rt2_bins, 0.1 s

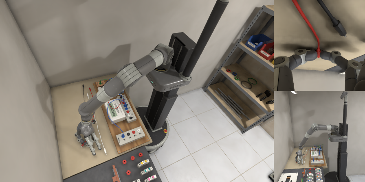R 707 212 868, 29 39 -87, -60 79 15, 5, tips 0 -17 157, 30 115 165, 0 11 160, -30 117 164. Base. Camera 638 671 1952, -34 -55 -76, -90 41 11

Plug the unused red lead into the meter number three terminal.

0 128 128 128 128 128 128 255 128 128 128 128 126 129 128 127 127 128 125 130 128 128 128
